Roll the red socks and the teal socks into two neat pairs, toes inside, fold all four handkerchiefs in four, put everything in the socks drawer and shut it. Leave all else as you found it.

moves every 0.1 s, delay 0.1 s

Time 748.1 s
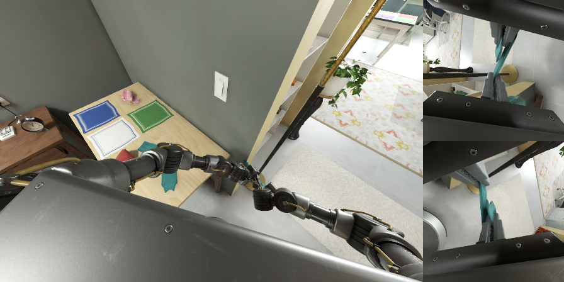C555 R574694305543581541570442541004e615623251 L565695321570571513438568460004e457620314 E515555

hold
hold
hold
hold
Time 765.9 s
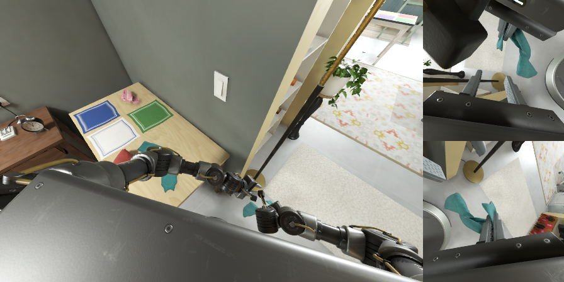C555 R577693283548581534575442532003e620623241 L553685302571571504440563450050e440623314 E515555

R504475521507508509500 L474484503501499505500e482488513
R504471526509509511500 L479487504501498506500
R504470528510509511500 L479488505501498507500
R503469528510510511500 L477488505501498507500
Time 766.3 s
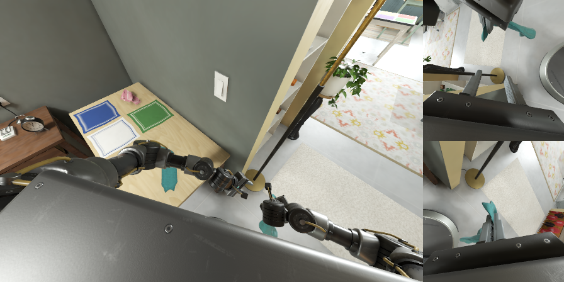C555 R579683292541583537585450517003e624621236 L542678303566575507438559449050e433619319 E515555

R501469527509510511500 L477487505501498506500
R501469528509509511500 L478487504501498506500
R502469529510509512500 L478488504501498507500
R503469528510510511500 L478487505501498507500
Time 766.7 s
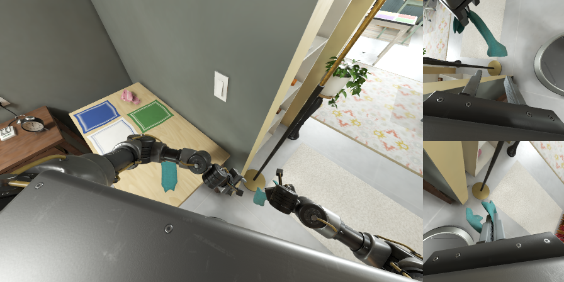C555 R580672302534584542592462502003e623623232 L534673305560580509435555448050e431615322 E515555

R504468528510510511500 L478487505501497507500
R503469529510509511500 L478488505501497507500
R503471526509509510500 L479489505501498506500
R502481517506506506500 L486493503500499504500
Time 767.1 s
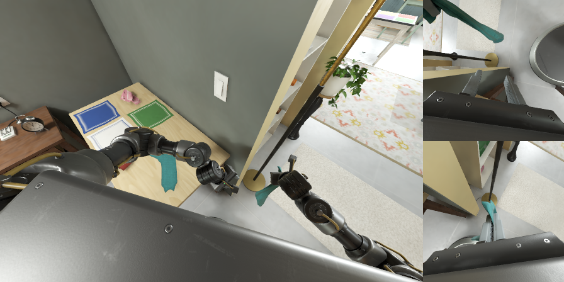C555 R581657315525583550597481483003e614630230 L524667307551585513431549446050e431608328 E515555

hold
L500500500500500501500
hold
hold
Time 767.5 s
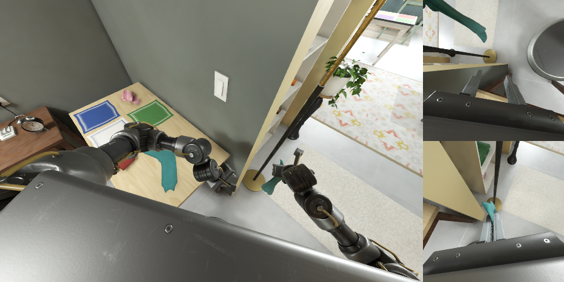C555 R581654318524582552596485478003e614630231 L521666308548586514431548446050e432607329 E515555

hold
hold
L499500501
hold
